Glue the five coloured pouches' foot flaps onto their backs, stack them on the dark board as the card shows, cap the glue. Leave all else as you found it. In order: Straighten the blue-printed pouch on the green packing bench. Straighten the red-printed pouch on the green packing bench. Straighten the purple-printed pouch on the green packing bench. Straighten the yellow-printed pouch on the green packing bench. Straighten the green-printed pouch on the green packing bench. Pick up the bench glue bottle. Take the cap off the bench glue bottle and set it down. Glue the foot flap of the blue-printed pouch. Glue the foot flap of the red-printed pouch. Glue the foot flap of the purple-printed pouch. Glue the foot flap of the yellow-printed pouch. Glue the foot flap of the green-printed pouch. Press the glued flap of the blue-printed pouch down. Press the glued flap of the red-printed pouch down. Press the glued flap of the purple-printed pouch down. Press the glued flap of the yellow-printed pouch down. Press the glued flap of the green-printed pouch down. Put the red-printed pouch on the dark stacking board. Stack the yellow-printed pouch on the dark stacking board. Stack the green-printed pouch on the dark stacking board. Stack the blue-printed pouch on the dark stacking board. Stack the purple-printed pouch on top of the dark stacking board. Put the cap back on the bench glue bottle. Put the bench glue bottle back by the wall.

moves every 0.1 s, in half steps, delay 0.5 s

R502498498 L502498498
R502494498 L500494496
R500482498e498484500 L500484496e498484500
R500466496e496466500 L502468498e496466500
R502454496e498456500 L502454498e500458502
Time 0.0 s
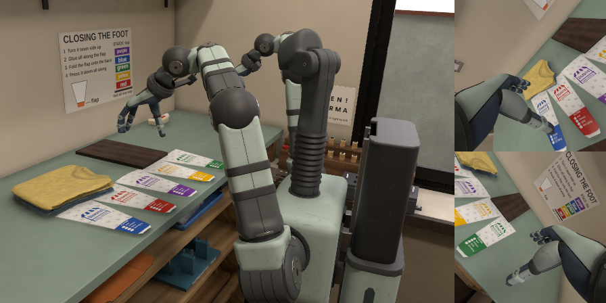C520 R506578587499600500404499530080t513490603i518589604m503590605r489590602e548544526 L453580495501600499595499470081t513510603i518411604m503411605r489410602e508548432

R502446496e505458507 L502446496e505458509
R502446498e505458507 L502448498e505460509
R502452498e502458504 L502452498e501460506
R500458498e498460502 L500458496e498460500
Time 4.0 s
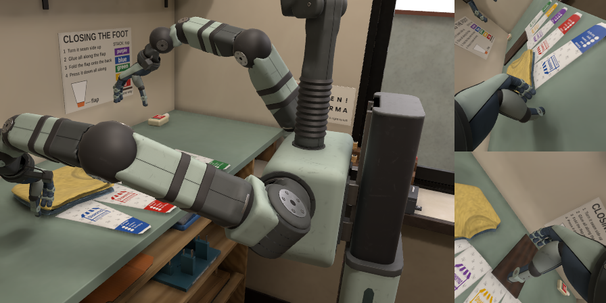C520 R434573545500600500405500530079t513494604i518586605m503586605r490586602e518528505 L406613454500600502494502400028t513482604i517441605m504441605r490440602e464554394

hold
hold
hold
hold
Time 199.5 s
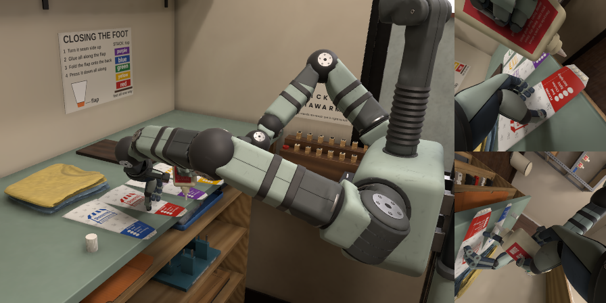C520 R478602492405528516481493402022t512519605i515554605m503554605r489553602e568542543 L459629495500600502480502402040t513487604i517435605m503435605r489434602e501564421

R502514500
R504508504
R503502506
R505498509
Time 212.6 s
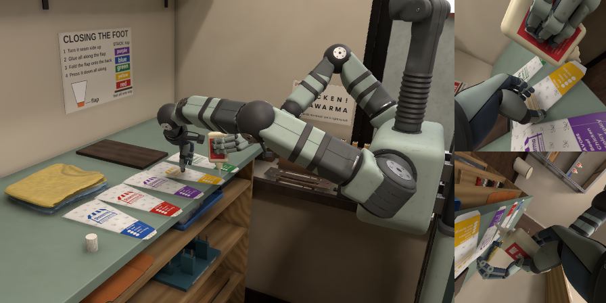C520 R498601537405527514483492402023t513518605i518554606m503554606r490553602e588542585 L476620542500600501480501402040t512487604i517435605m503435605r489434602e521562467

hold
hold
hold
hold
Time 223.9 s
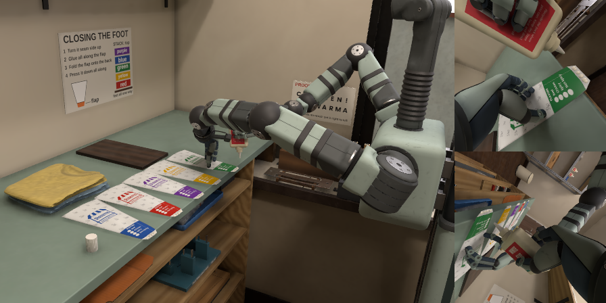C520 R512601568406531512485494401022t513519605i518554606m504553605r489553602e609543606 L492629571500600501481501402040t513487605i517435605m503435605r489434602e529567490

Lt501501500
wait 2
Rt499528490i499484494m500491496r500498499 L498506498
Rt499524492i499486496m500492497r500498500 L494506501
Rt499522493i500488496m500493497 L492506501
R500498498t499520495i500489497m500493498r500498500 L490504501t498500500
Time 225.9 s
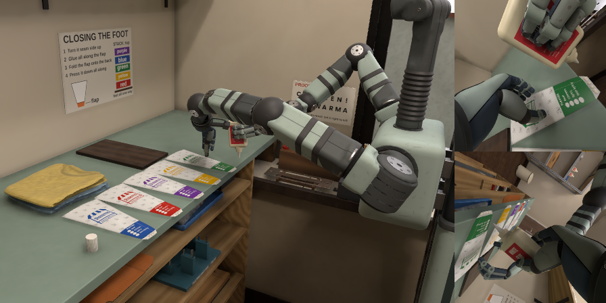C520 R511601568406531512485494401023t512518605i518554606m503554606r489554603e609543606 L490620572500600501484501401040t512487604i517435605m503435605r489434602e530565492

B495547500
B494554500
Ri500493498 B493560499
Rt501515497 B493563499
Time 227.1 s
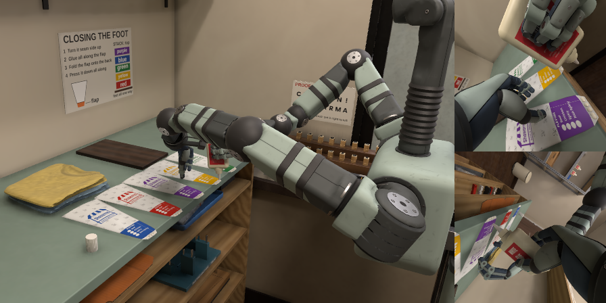C520 R496601520406531513485494401023t513518605i519554606m503553606r489553603e594542558 L475620524500600501483502401040t512487604i517435605m503435605r489434602e515565444

B498515500
hold
hold
hold
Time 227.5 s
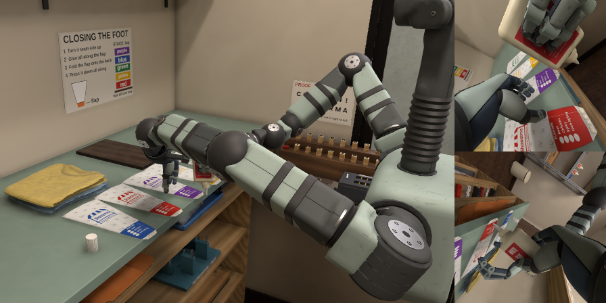C520 R489601497406531513484494401023t513518605i519554606m503553606r489553603e588543536 L468619501500600502483502401040t512487604i517435605m503435605r489434602e508565422

hold
hold
hold
Lt500502500i500498500m500502499
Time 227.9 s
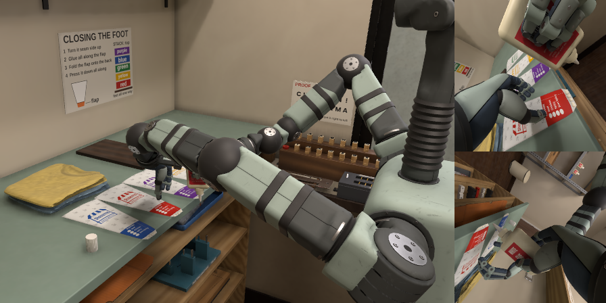C520 R487601490406531513484494401023t513518605i519554606m503553606r489553603e585543528 L466620494500600502483502401040t512487604i517435605m503435605r489434602e506565414

Lt501508501i499491501m500513493r500507498
Lt500516500i497482500m501524479r501526483
Lt501520499i496481499m502525466r502531466
Lt500516498i496486498m501515470r502521461
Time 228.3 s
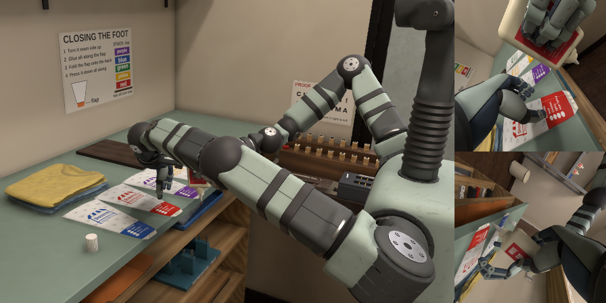C520 R487601491406531513485494401023t513518605i519554606m503553606r489553603e585543528 L466620495500600501483501401040t512487604i517435605m503435605r489434602e506565414

Li498493498r501506472
Lm500502493r500501486
Lm500500495r500500494
R502498500
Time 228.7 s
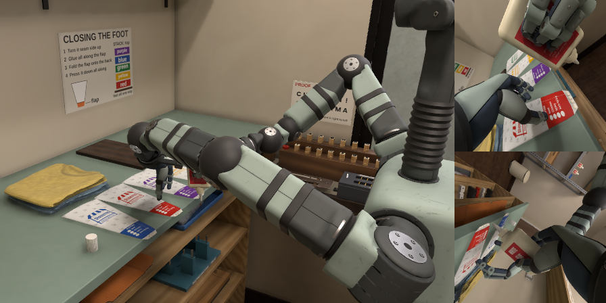C520 R487601491406531513485494401023t513518605i519554606m503553606r489553603e585543528 L466620495500600501483501401045t512494605i516425606m504449596r489445598e506565414

R511492529500502500500
R522484562500506500500
R511484549500500500500i499492498r501498499 L504500474504492500500
R487490513502490500500 L509502445510482501500
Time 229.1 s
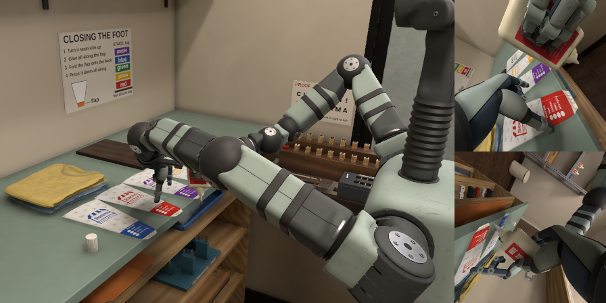C520 R487601491406531513485494401023t513518605i519554606m503553606r489553603e585543528 L466620495500600501483501401060t512510603i513411604m505464567r491466558e506565414

R467494487502484500500 L507502422514478501500
R460498476502482502500 L508504412516474501500e477478379
R458498476502480502500 L512504409516472503500e484488372
R458498474502478502500 L517504407516472503500
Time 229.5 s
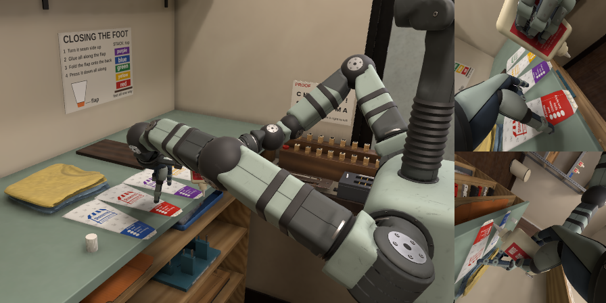C520 R489600498406531515482494402023t513518605i519554606m503553606r489553603e590543530 L466620495500600501483501401061t512510603i513411604m505463563r491466555e506565414

R458496474502478504500 L517506405516470501500
R458498474502478502500 L517508405516470501500
R456498472502478502500 L515508405516470501500
R457500470502478504500 L514508409516472501500
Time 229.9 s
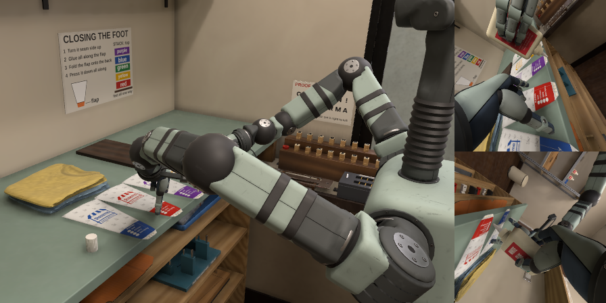C520 R484599498405531505493495400023t513518605i518554606m503553605r490553602e586545530 L467621481498599510499510401061t512510603i513411604m505463563r491466555e501557391

R457502466502480502500 L516510419518472504500
R462502458502482502500 L515516445520472506500
R466504451502486502500 L516524477521476508500
R475508447500492502500 L516532505521478510500
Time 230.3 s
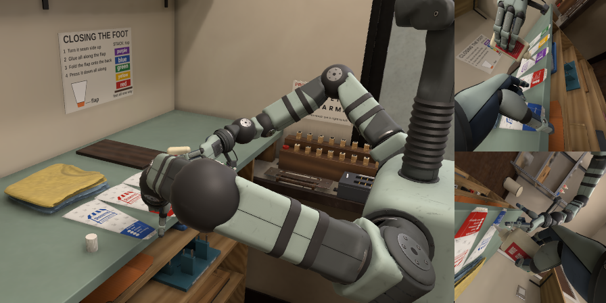C520 R474598492405529490510496401023t513518605i518554606m503553605r490553602e574550528 L470622461492597522521523405061t512510603i513411604m505463563r491466555e502557364

R481510446500496502500 L514534519519480512500
R487510445t499515497i499491497m500496499r500499500 L511520515511488507500
R491512441500500502500
R494510439 L502498500502500502500
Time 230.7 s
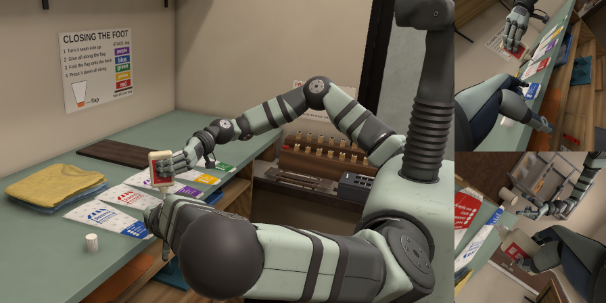C520 R464599484407528475525498403023t513518605i518554606m503553605r490553602e563558524 L473624445484593533540536416061t512510603i513411604m505463563r491466555e507564343

R493510445 Le498510500
R497506468
R501500490
hold
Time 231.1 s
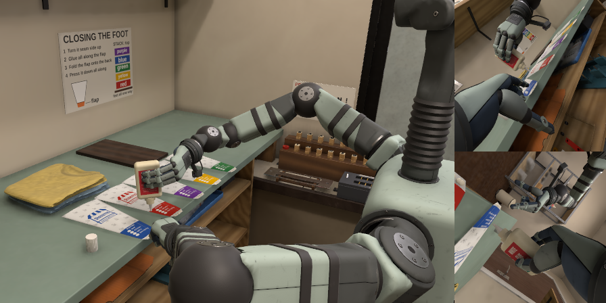C520 R459602472408527472529498404023t513518605i518554606m503553606r490553602e556560518 L475630447473587541548549428061t512510603i513411604m505463563r491466555e504571343

hold
hold
L502498500
R504498502 L502498502
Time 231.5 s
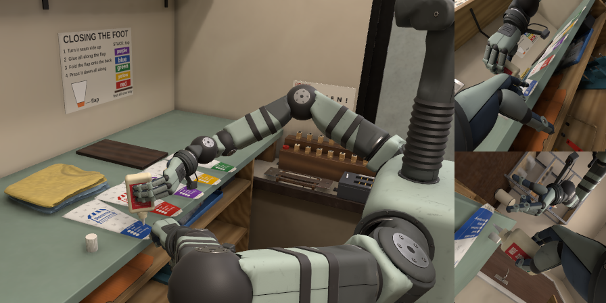C520 R457604461408527472529498404023t512518605i517554606m503553606r490553602e552561513 L475630447472586542548550428061t512510603i513411604m505463563r491466555e504572343

R506496505
L504498502
hold
hold
R502500500 L502502500
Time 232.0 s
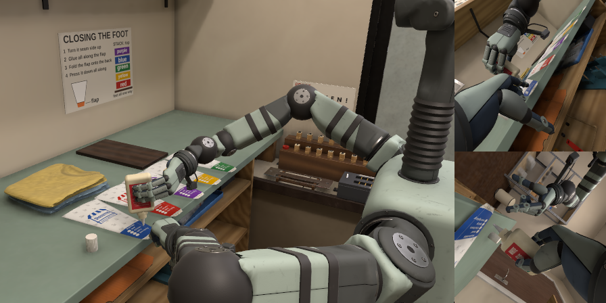C520 R457604461408527472529498404023t512518605i517554606m503553606r490553602e552561513 L475630447472586542548550428061t512510603i513411604m505463563r491466555e504572343

R504514502500500496500 L502516502
R506526503503498494500 L504534504
R506524503e495518506 L503542506
R504514500500500498500 L504540504498500500500
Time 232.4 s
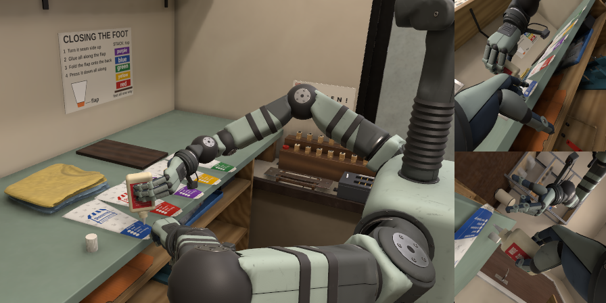C520 R458604461408527472529498404023t512518605i517554606m503553606r490553602e552560513 L475630447472586542548550428061t512510603i513411604m505463563r491466555e504572343

R504508500 L504524502
R504506500
R504504500
L502498500
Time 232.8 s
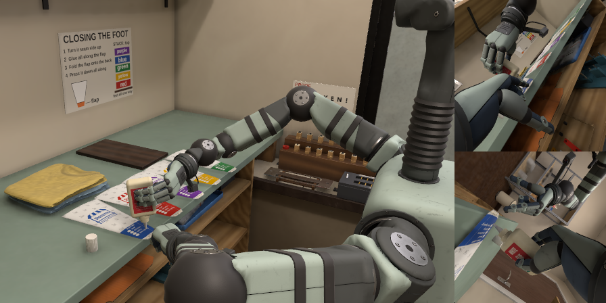C520 R458608461409529471530499405023t512518605i517554606m503553606r490553602e552562513 L475635448472586542548550428061t512510603i513411604m505463563r491466555e503574344

hold
hold
L491500505
L483498510
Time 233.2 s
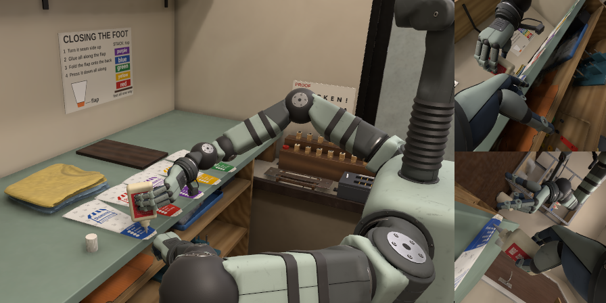C520 R458610461409530471530498404023t512518605i517554606m503553606r490553602e552563514 L475639448472587541548550428061t512510603i513411604m505463563r491466555e501577346

L487492509
L495484506
L500482502
L502482502
Rt502515497i500492498 L500482502
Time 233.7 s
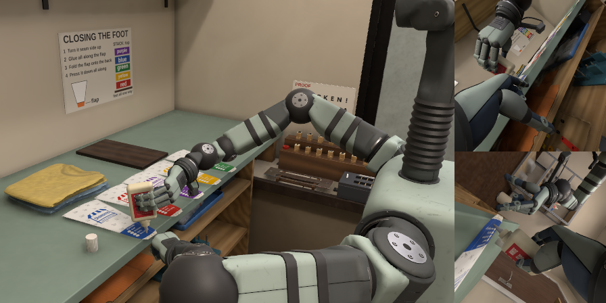C520 R458610461409530471530498404023t511518605i517554606m503553606r490553603e551563514 L474640449472587541548550428061t512510603i513411604m505463563r491466555e501577347

L500486502
L498488502
L496492504
L493494505
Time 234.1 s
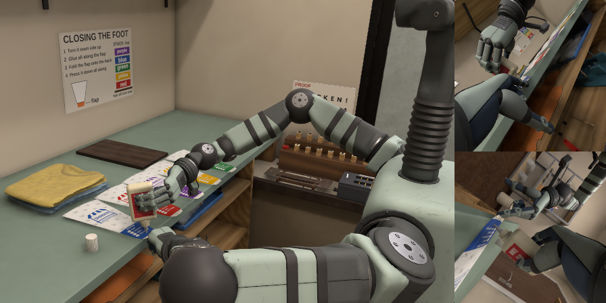C520 R458610461409530471530498404023t511518605i517554606m503553606r490553603e551563514 L472637450472587541548550428061t512510603i513411604m505463563r491466555e501575348

L495498506
L496500504
L498504502
L500506502
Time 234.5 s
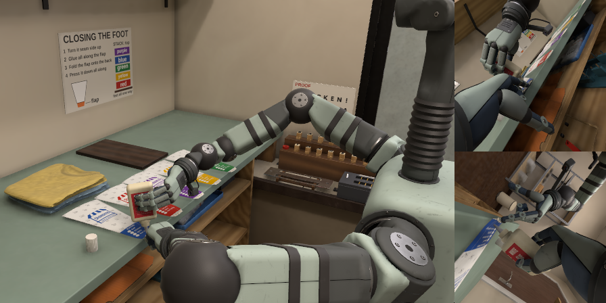C520 R458610461409530471530498404023t512518605i517554606m503553606r490553603e551563514 L471634450472587541548550428061t512510603i513411604m505463563r491466555e501573348

L502510500
R502490500
R500482502
R483482512 Li500502501
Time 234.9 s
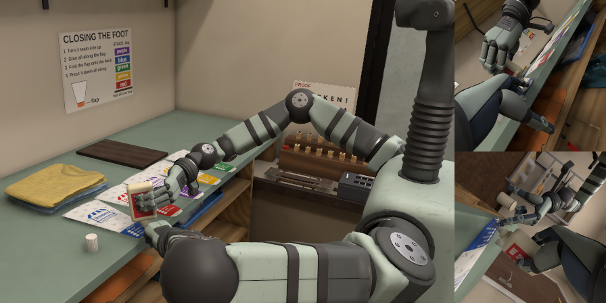C520 R458610462409530471530498404023t512518605i517554606m503553606r490553603e552563514 L470634451472587541548550428061t512510603i513411604m505463563r491466555e501573349

R466490521 Li501503501
R472506516
R491514505
R504510500 L502494500
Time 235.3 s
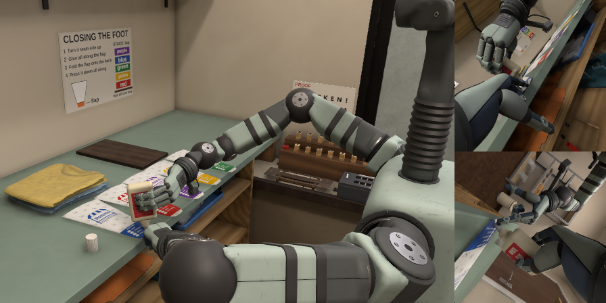C520 R458609462409530471529498404023t513518605i518554606m503553606r490553603e552563514 L470636451472587541548550428061t512510603i512409603m505463563r491466555e501574349

R504502500 L502488502i500504502
L495490506
L489494509i499500500
L491506505
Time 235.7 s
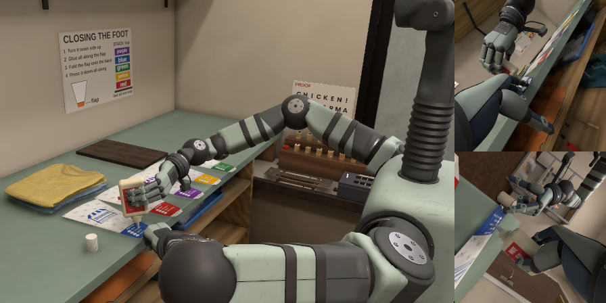C520 R453609464409530471530498405023t513518605i518554606m503553606r490553602e549567513 L470636451472587542548550428062t512510603i513409603m505463563r491466555e501574349

L498514502i500498499
hold
Li500499500
L500494500
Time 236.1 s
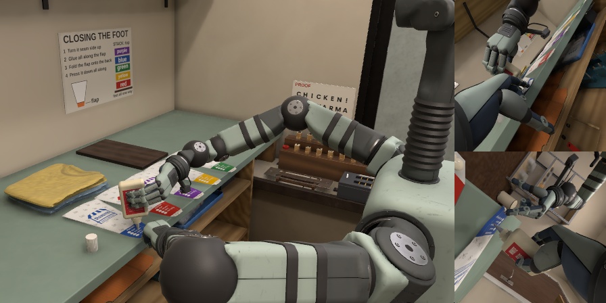C520 R453610464409530471530498404023t513518605i517554606m503553606r490553602e549568513 L469634452472587541548550428060t512510603i513413604m505463563r491466555e501573350

L504480500e502496498
L517476510i500501500
L529484517
L516498518
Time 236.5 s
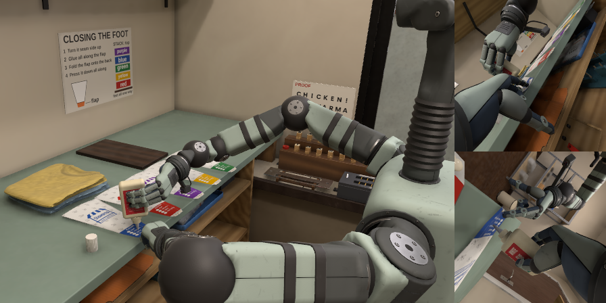C520 R453610464409530471530498404023t512518605i517554606m503553606r490553603e549568513 L468636452472586542547550428061t512510603i513410603m505463563r491466555e500574351

L497508512
L489510507
L493508505
L498512502
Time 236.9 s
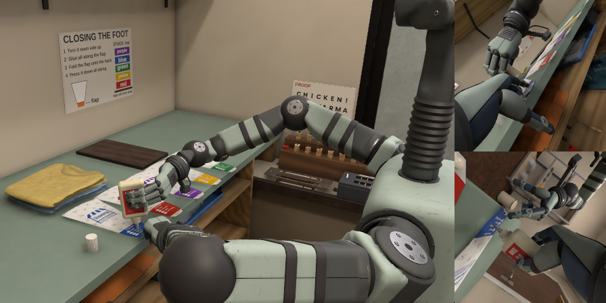C520 R453610464409530471530498404023t512518605i517554606m503553606r490553603e549568513 L470632453472587541548550428061t512510603i513411604m505463563r491466555e500573350

L500514500
L500510500
L502504500
L502494498
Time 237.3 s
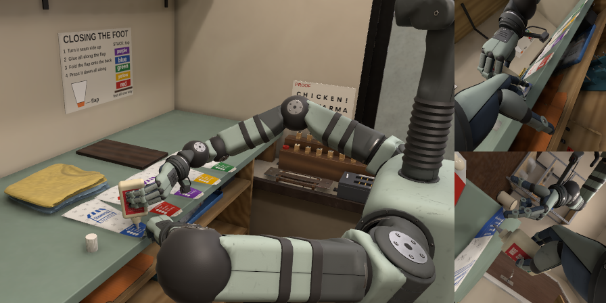C520 R453610464409530471530498404023t512518605i517554606m503553606r490553603e549568513 L470634456472587541548550428061t512510603i513411603m505463563r491466555e499572353

L500484498i499503501
L499488494
L497498490i500501501
L499510492
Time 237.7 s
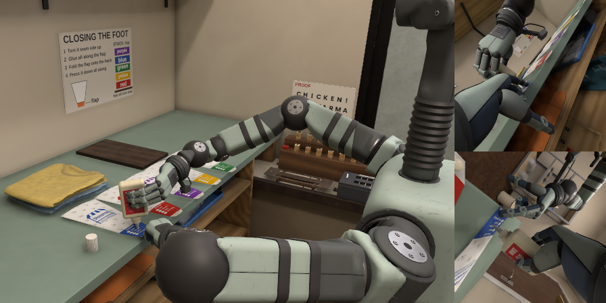C520 R453610464409530471530498404023t512518605i517554606m503553606r490553603e549568513 L470636456472587542548550428062t512510603i513409603m505463563r491466555e499574354

L500514498
hold
hold
L502492500
